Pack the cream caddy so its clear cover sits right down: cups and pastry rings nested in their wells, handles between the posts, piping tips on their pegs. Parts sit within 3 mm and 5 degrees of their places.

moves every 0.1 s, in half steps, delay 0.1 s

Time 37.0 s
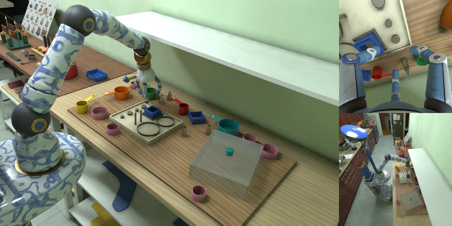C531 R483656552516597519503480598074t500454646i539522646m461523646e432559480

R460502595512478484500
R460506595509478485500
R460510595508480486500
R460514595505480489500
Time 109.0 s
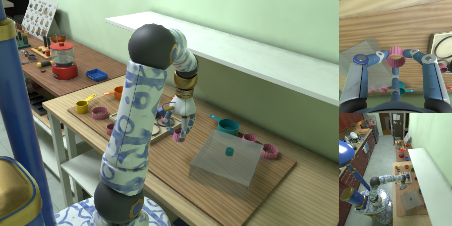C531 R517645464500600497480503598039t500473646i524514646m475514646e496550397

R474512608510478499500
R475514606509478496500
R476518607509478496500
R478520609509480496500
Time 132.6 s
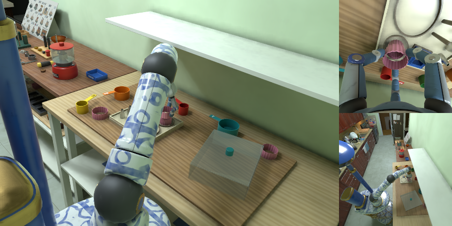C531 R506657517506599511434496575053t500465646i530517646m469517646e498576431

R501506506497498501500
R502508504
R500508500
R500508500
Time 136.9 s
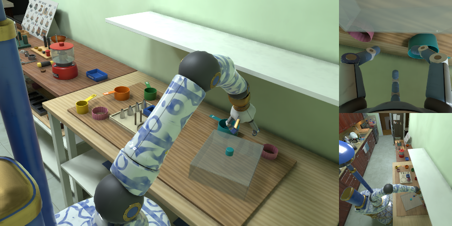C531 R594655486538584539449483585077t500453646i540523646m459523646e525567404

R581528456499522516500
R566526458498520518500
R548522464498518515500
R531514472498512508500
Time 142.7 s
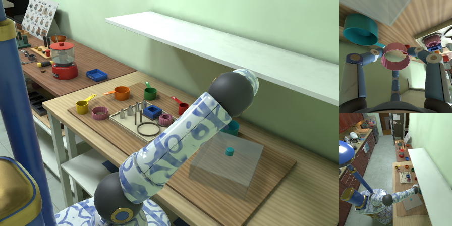C531 R544647503487581558411465530060t500462646i533519646m467519646e532566393

R403506539467516496500
R411510534466520498500
R415510532468524499500
R420512531469524500500
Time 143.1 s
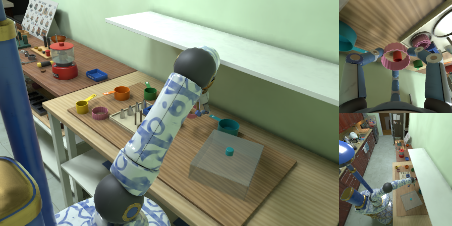C531 R528649508494591541416473547060t500462646i533519646m467519646e514563409

R423514530469524500500
R427518530471526498500
R429520527473526498500
R439520523476524497500i490494497m509494497
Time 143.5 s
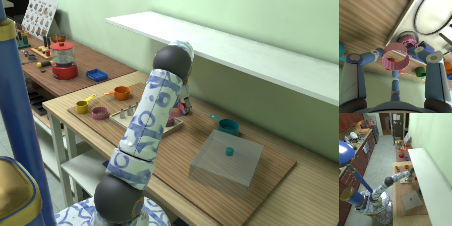C531 R511653515501598520428487568060t500462646i533519646m467519646e503569423

R449520518479522496500
R467520512487514499500
R484520507494506499500
hold
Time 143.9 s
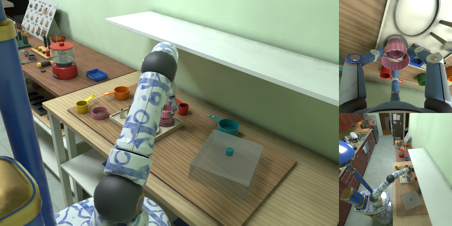C531 R506657517504599511434494575060t500462646i533519646m467518646e498575431

R500504500
R498500499502500501500
hold
R500498500
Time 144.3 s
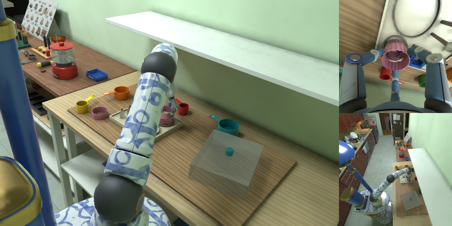C531 R505657517504599512434494575060t500462646i533519646m467518646e497575431

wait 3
R502502501
R504502505497500501500
R504502505
R504504505497498501500
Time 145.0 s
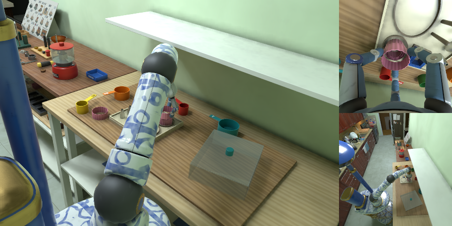C531 R506658517504599511434494575060t500462646i533519646m467518646e498577432

R502504501
R500506500
R500508500
R500512500
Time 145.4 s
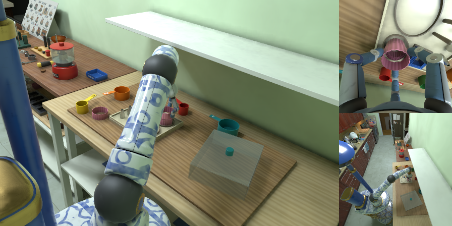C531 R506659518503599510433495574060t500462646i533519646m467518646e498578433

R500518500
R500522500
R500526500
R500526500
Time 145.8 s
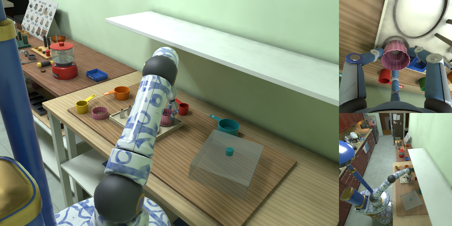C531 R506663518504599510433495574060t500462646i533519646m467518646e498579433

R500520500i491493497m510495498
R500512500
R499506497
hold
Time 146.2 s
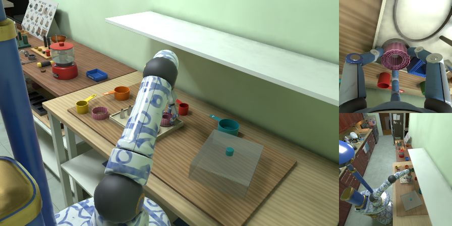C531 R506667518504599510433495574060t500462646i533518646m467519646e499580434

R500498500
hold
hold
R500502500t500506499i492496499m507496499
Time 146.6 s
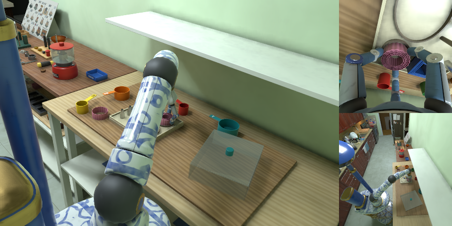C531 R506667518504599510433495574060t500462646i534518646m467519646e499580434

Rt500502500i497499500m502499500
Rt500499500i501500500m499500500
Rt500499500i501500500m499501500
Rt500498500i502501500m499501500
R500498500t500498500i502501500m498501500
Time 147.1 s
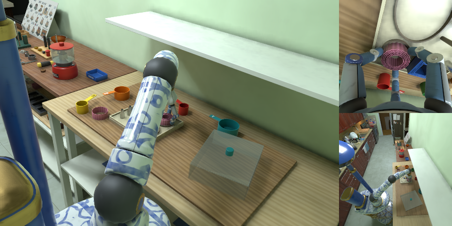C531 R506667518503599510433495574064t500460647i535519646m466520646e499580434

R500488500t500494500i505503500m495503500
R498474499t500491500i508505500m492505500
R496458500500498500500t500492500m493504500
R488448500500494500500i504503500m495503500
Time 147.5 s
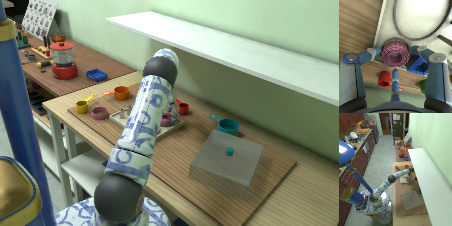C531 R506662518503599510433495574080t500452647i542523647m459524646e498579433

R470446503499484502500
R450450505499472502500
R438460506499466502500
R430470507500464500500
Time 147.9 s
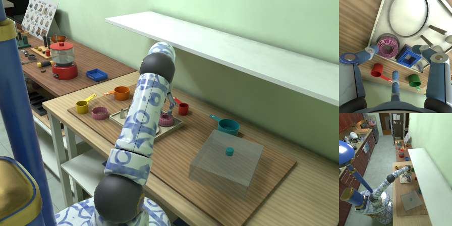C531 R495651519501599510419494559084t500450647i543525647m457525646e495576432

R427482509500462500500
R425490511501462498500
R424498510501462498500
R425502508501462498500
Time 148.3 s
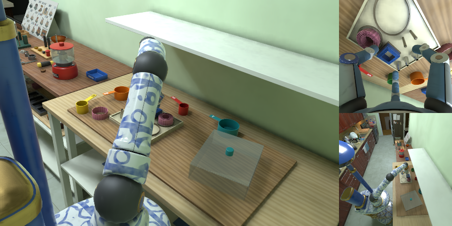C531 R481650521499599511408495538084t500450647i543525647m457525646e490577434

R424506510502462497500
R425510511502462497500
R423514511502462497500
R423518511502462497500
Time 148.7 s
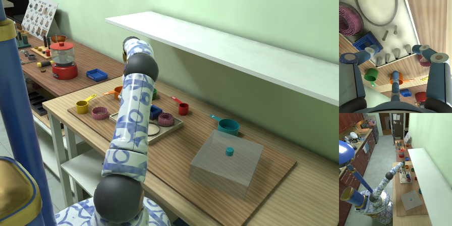C531 R463652523499599511400498508084t500450647i543525647m457525646e483581437

R418520511502462497500
R416522512502462497500
R412528514502464497500
R410532513502466497500
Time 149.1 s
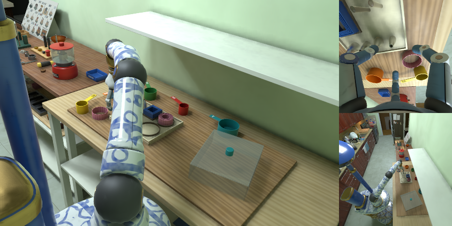C531 R448656525499599512401500484084t500450647i543525647m457525646e474588441

R418532511502474497500
R434526509501484498500
R454518507500492500500
R471512506
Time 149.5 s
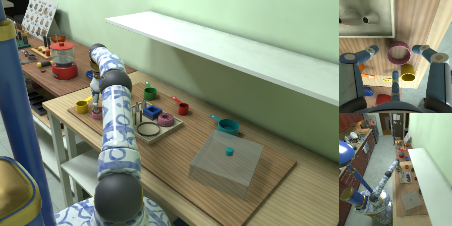C531 R433662527499599511405502470084t500450647i543525647m457525646e464598444

hold
R497502501
hold
hold
hold
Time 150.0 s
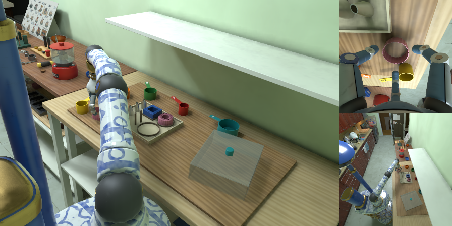C531 R432663528498599512405502470084t500450647i543525647m457525646e462600445

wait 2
R501506503
R501514506
R500526504
R499532502
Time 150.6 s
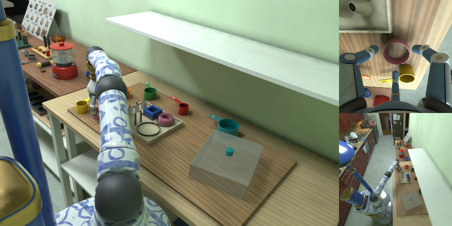C531 R432667528498599511405502470084t500450647i543525647m457525646e462602445

R500528500
R500518500
R500508500
hold
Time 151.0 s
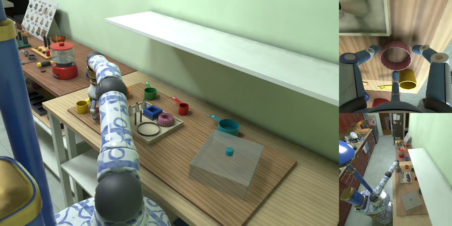C531 R432670529498599512405502470084t500450647i543525647m457525646e462603446

R500500500
hold
Rt500503500i497499500m503499500
Rt500509500i493496500m507496500
Rt500512500i490494500m510494500
Rt500503500i496498500m504498500
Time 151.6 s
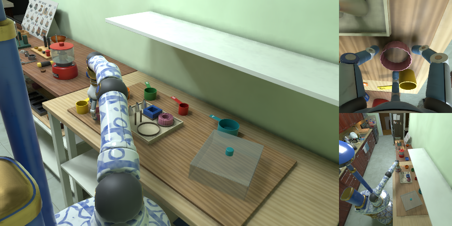C531 R432670529498599512405502470070t500458647i538522647m462522646e462603446

Rt500505499i492495499m508495499
Rt500508498i488493497m512493497
R500498500t500509498
R501488498m511494498
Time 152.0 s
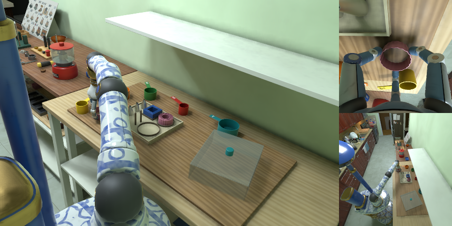C531 R432670529498599512405502470067t500458646i536520646m464521646e462603446

R506472499502502501500m510494498
R520452498502508501500
R537436497502518501500
R559434496500528500500
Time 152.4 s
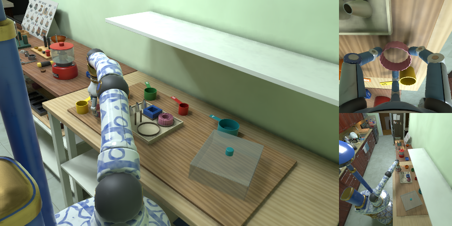C531 R434663528498599513403502474067t500459646i536520646m464520646e465597444

R573440496497534501500
R581452494497538501500
R585462491497540501500
R586472490497538501500
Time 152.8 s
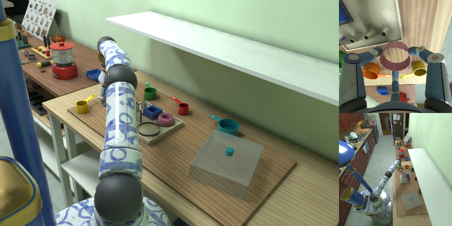C531 R449652527501599512400501499067t500459646i536520646m464520646e473588441

R586478490497538501500
R586484490497538501500
R587488488497540501500
R589494489498540499500
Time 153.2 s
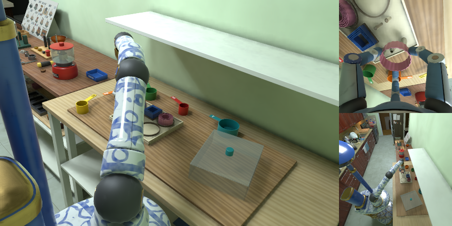C531 R470647525503599510405500530067t500459646i536520646m464520646e482583439

R590498487498538499500
R588502486498538499500
R589508484499538497500
R589518484499538497500
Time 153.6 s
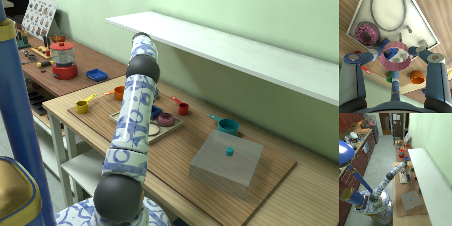C531 R486648522506600508415501552067t500459646i536520646m464520646e489580436

R588524483499538497500
R575532485502532497500
R558534486502524497500
R536530491501516498500
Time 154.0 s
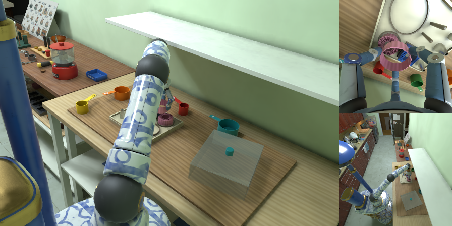C531 R504654519510599507432502573066t500459646i536520646m464520646e494579434

R515524498
R504514500
hold
hold
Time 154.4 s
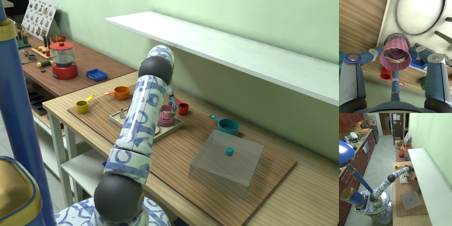C531 R506658518510599506434502575066t500459646i536520646m464520646e495580435

hold
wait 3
R498500496
R497502493499502502500
R499504494
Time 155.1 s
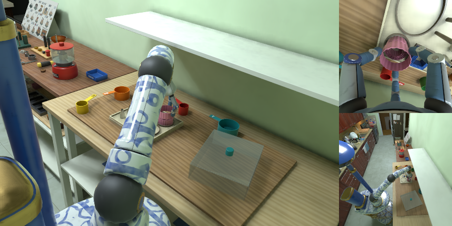C531 R506658518510599506435502576066t500459646i536520646m464520646e495580434

R501506498
R501508498
R500510500
R500514500501500503500
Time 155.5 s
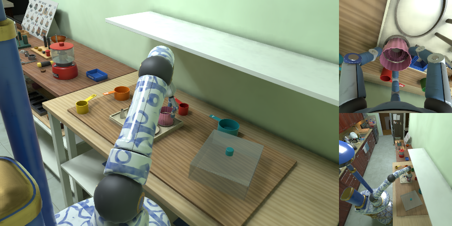C531 R506659518509599506435502576066t500459646i536520646m464520646e495580435

R500516500500500504500
R503518499499500506500
R502516501498500508500i490494498m510493498
R500514500499500506500
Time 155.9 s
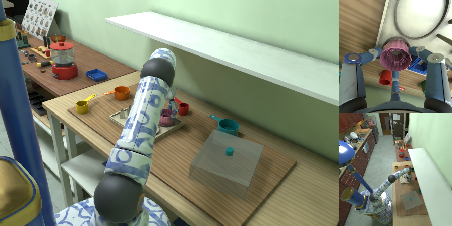C531 R506663518505600505435500576067t500459646i536520646m464520646e497582436

R500510500
R502506501
hold
R503502499501500498500
